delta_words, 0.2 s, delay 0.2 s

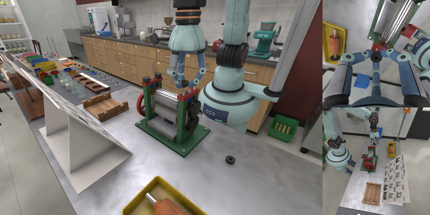R 65 170 419, 1 100 0, 77 -1 64, 22, tips 0 -19 146, 17 10 146, -17 9 146. Base. Camera 424, -1 52 85, 100 1 0

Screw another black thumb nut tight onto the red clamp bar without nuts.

R up 6 near 1 tipaway 0 close 15t500511495i488491493m512492494 B500500500
